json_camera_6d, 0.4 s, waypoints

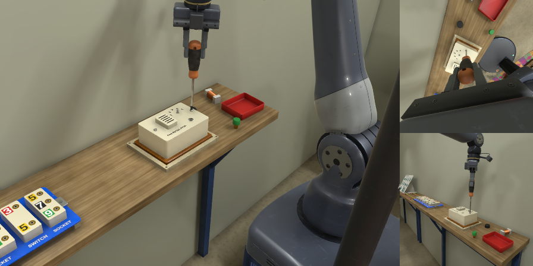R -14 -206 1113, -6 83 55, 100 5 3, 31. Base. Camera 720, 4 -82 -57
{"arm": {"position": [-0.014, -0.206, 1.113], "rotation": [0.003, -0.549, 0.836, 0.998, 0.051, 0.030], "gripper": 0.031}, "base": [0.000, 0.000, 0.000]}

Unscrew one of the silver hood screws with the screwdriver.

{"arm": {"position": [-0.013, -0.211, 1.110], "rotation": [0.411, -0.483, 0.774, 0.909, 0.280, -0.308], "gripper": 0.022}, "base": [0.001, 0.000, 0.000]}
